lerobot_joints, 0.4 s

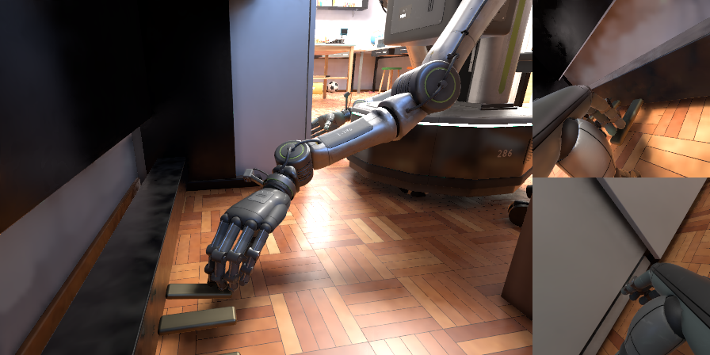R joints -42 17 111 52 -5 52, 313 -384 126, 75 56 -35, 51 -83 -21, 114, tips 18 -13 147, 25 124 148, 5 125 149, -15 125 145, -33 123 122. L joints 31 15 39 -52 -40 87, 769 515 48, 28 30 -91, -61 -68 -41, 64, tips 18 -16 148, 24 -98 150, 5 -97 149, -15 -96 145, -33 -98 130. Torso joints 152. Camera 787 958 376, -17 -93 -33, -98 18 -1
{"right_j1.pos": -42.2, "right_j2.pos": 17.5, "right_j3.pos": 111.0, "right_j4.pos": 52.4, "right_j5.pos": -4.8, "right_j6.pos": 52.4, "right_grip.pos": 100, "right_thumb_x.pos": 17.8, "right_thumb_y.pos": -12.6, "right_thumb_z.pos": 147.0, "right_index_x.pos": 25.1, "right_index_y.pos": 124.1, "right_index_z.pos": 148.4, "right_middle_x.pos": 4.7, "right_middle_y.pos": 124.6, "right_middle_z.pos": 149.1, "right_ring_x.pos": -14.9, "right_ring_y.pos": 125.1, "right_ring_z.pos": 144.7, "right_little_x.pos": -33.4, "right_little_y.pos": 122.9, "right_little_z.pos": 122.4, "left_j1.pos": 31.2, "left_j2.pos": 15.0, "left_j3.pos": 38.7, "left_j4.pos": -52.0, "left_j5.pos": -40.1, "left_j6.pos": 87.3, "left_grip.pos": 56, "left_thumb_x.pos": 18.0, "left_thumb_y.pos": -16.4, "left_thumb_z.pos": 148.3, "left_index_x.pos": 24.4, "left_index_y.pos": -98.5, "left_index_z.pos": 149.6, "left_middle_x.pos": 4.7, "left_middle_y.pos": -97.4, "left_middle_z.pos": 149.4, "left_ring_x.pos": -14.8, "left_ring_y.pos": -95.6, "left_ring_z.pos": 144.7, "left_little_x.pos": -32.8, "left_little_y.pos": -97.8, "left_little_z.pos": 129.8, "t1.pos": 152.0}

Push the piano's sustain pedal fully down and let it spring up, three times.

{"right_j1.pos": -42.3, "right_j2.pos": 17.6, "right_j3.pos": 111.1, "right_j4.pos": 52.0, "right_j5.pos": -4.8, "right_j6.pos": 52.9, "right_grip.pos": 100, "right_thumb_x.pos": 17.7, "right_thumb_y.pos": -12.6, "right_thumb_z.pos": 147.0, "right_index_x.pos": 25.1, "right_index_y.pos": 124.1, "right_index_z.pos": 148.4, "right_middle_x.pos": 4.7, "right_middle_y.pos": 124.6, "right_middle_z.pos": 149.1, "right_ring_x.pos": -14.9, "right_ring_y.pos": 125.1, "right_ring_z.pos": 144.7, "right_little_x.pos": -33.4, "right_little_y.pos": 122.9, "right_little_z.pos": 122.4, "left_j1.pos": 29.8, "left_j2.pos": 16.8, "left_j3.pos": 49.5, "left_j4.pos": -37.0, "left_j5.pos": -46.9, "left_j6.pos": 71.5, "left_grip.pos": 47, "left_thumb_x.pos": 18.1, "left_thumb_y.pos": -16.4, "left_thumb_z.pos": 148.3, "left_index_x.pos": 26.8, "left_index_y.pos": -85.2, "left_index_z.pos": 148.8, "left_middle_x.pos": 5.3, "left_middle_y.pos": -88.6, "left_middle_z.pos": 149.3, "left_ring_x.pos": -14.8, "left_ring_y.pos": -95.5, "left_ring_z.pos": 144.7, "left_little_x.pos": -32.7, "left_little_y.pos": -98.2, "left_little_z.pos": 130.0, "t1.pos": 151.2}
